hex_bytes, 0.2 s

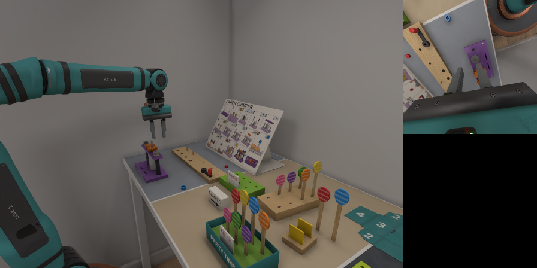R -186 289 896, 0 100 0, -93 0 -37, 31. Base. Camera 1281, -1 31 95, 100 4 0

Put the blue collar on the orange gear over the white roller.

98F74E80C7EB8028F2B88800800800
